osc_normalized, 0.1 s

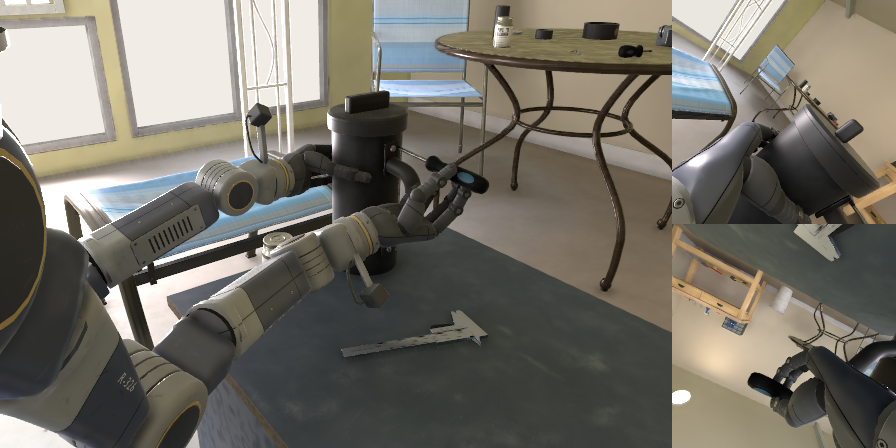R 680 -43 214, 56 -29 78, 80 -5 -59, 15, tips 17 30 124, 27 61 126, 7 61 126, -10 43 56, -22 42 51. L 697 159 179, 81 -57 -14, -57 -82 1, 96, tips 15 18 121, 21 -109 123, 4 -107 125, -12 -106 122, -28 -102 104. Camera 95 -446 467, 61 67 -42, 74 -68 0

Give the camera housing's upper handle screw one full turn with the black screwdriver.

[-0.009, -0.003, 0.001, -0.010, -0.001, -0.007, 0.99, 0.000, 0.000, 0.000, 0.000, 0.000, 0.000, 0.000, 0.000, 0.000, 0.000, 0.000, 0.000, 0.000, 0.000, 0.000, 0.000, 0.000, 0.000, 0.000, 0.000, 0.000, -1.00, 0.000, 0.000, 0.000, 0.000, 0.000, 0.000, 0.000, 0.000, 0.000, 0.000, 0.000, 0.000, 0.000, 0.000, 0.000]
